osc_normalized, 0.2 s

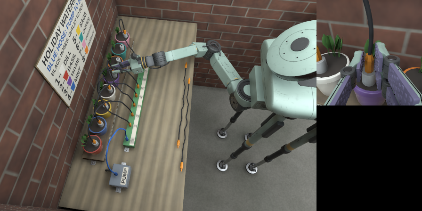R 929 -56 158, 94 27 -20, 27 -96 0, 16. Base. Camera 601 621 1131, 6 -45 -89, -99 -13 0

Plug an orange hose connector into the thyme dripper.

[0.000, 0.000, 0.000, 0.000, 0.000, 0.000, 0.54, 0.000, 0.000, 0.000]
